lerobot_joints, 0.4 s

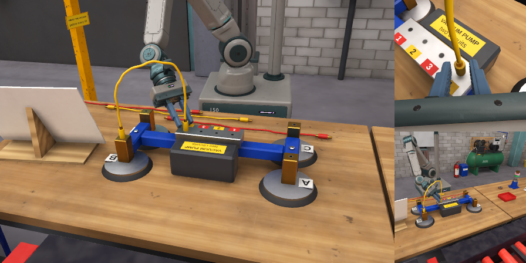R joints 74 29 48 127 62 31 -127, 520 -98 125, 59 51 -62, 65 -76 -1, 26. Torso joints 509. Base. Camera 1412 135 606, -85 -19 -49, -19 98 -4
{"j1.pos": 73.6, "j2.pos": 29.2, "j3.pos": 48.2, "j4.pos": 126.6, "j5.pos": 62.3, "j6.pos": 31.2, "j7.pos": -127.4, "grip.pos": 23, "t1.pos": 508.8, "forward.pos": 0.0, "left.pos": 0.0, "turn_left.pos": 0.0}

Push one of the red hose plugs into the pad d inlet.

{"j1.pos": 75.8, "j2.pos": 15.3, "j3.pos": 43.5, "j4.pos": 125.0, "j5.pos": 49.5, "j6.pos": 42.6, "j7.pos": -115.9, "grip.pos": 26, "t1.pos": 508.9, "forward.pos": 0.0, "left.pos": 0.0, "turn_left.pos": 0.0}
